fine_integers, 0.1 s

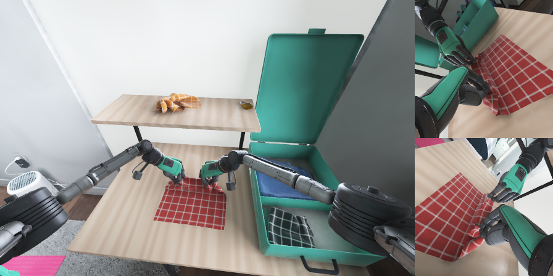R 519 48 78, 15 1 -99, 6 100 2, 0, tips 16 44 122, 19 57 125, 3 56 124, -12 51 122, -28 53 110. L 519 201 75, 13 0 -99, 3 100 1, 0, tips 15 -49 120, 23 -54 125, 5 -51 123, -13 -49 121, -28 -51 109. Base. Head 6 37. Camera 98 9 676, 77 8 -63, 11 -99 0
51870,4773,7849,912,29948,168,0,1555,4376,12180,1934,5658,12510,344,5635,12421,-1234,5143,12160,-2794,5326,10962,51883,20067,7540,519,30062,54,0,1527,-4936,12027,2311,-5352,12486,470,-5130,12345,-1251,-4932,12120,-2784,-5115,10910,0,0,0,1069,6527

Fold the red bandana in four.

50255,4769,6620,923,30366,88,0,1849,6389,11150,1956,4094,11874,407,5007,12124,-1234,5178,12160,-2787,5369,10963,50309,20075,6306,514,30418,116,0,1803,-6592,11152,2025,-3982,11863,488,-4742,12179,-1251,-4925,12121,-2778,-5111,10911,7,8,1,1084,6553
